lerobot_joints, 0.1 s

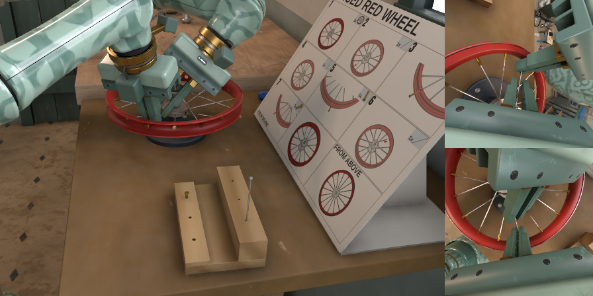R joints 92 -4 -69 69 -136 105 131, 541 130 75, 3 34 -94, 100 -7 0, 3. L joints 102 29 -92 57 -98 132 88, 543 168 79, -55 -41 -73, -78 -8 62, 10. Torso joints 224. Base. Camera 806 -490 406, -19 84 -50, 97 24 3
{"right_j1.pos": 91.9, "right_j2.pos": -4.2, "right_j3.pos": -68.8, "right_j4.pos": 69.5, "right_j5.pos": -136.5, "right_j6.pos": 104.8, "right_j7.pos": 130.6, "right_grip.pos": 2, "left_j1.pos": 102.1, "left_j2.pos": 28.7, "left_j3.pos": -91.9, "left_j4.pos": 57.4, "left_j5.pos": -97.7, "left_j6.pos": 131.6, "left_j7.pos": 88.0, "left_grip.pos": 9, "t1.pos": 224.2, "forward.pos": 0.0, "left.pos": 0.0, "turn_left.pos": 0.0}

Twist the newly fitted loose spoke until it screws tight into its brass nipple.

{"right_j1.pos": 91.9, "right_j2.pos": -4.1, "right_j3.pos": -68.8, "right_j4.pos": 69.5, "right_j5.pos": -136.5, "right_j6.pos": 104.9, "right_j7.pos": 130.5, "right_grip.pos": 0, "left_j1.pos": 102.4, "left_j2.pos": 26.6, "left_j3.pos": -94.3, "left_j4.pos": 53.0, "left_j5.pos": -97.5, "left_j6.pos": 136.2, "left_j7.pos": 85.2, "left_grip.pos": 3, "t1.pos": 224.2, "forward.pos": 0.0, "left.pos": 0.0, "turn_left.pos": 0.0}
